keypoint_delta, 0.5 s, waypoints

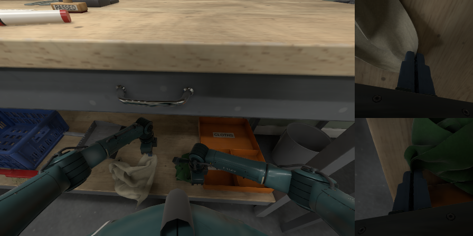R 77 654 288, -1 100 -1, -1 1 100, 3. L -142 653 426, 0 100 -1, 0 1 100, 2. Base. Head 0 43. Camera 701, 0 68 73, 100 0 0

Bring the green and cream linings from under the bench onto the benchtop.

R480432490500499545500493535 L490432457500493541500499551 B500500500
